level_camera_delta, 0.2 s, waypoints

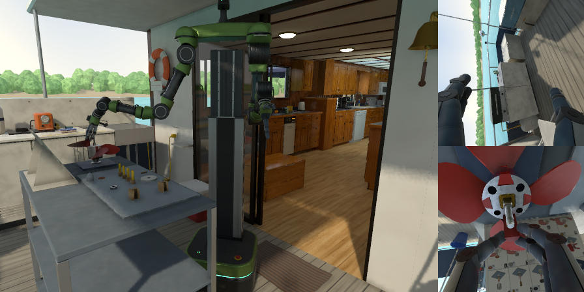R -809 277 1617, -27 90 -34, 67 -8 -74, 12, tips 0 -14 145, 12 18 147, -12 12 146. L 225 125 1182, -1 37 -93, 1 93 37, 126, tips 0 75 145, 12 -74 147, -12 -74 147. Base. Camera 456, 0 20 98, 100 0 0

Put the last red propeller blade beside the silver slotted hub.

R500508500500500500488t500512495i500483493m500495498 L500500500500500500500i500500500m500500500
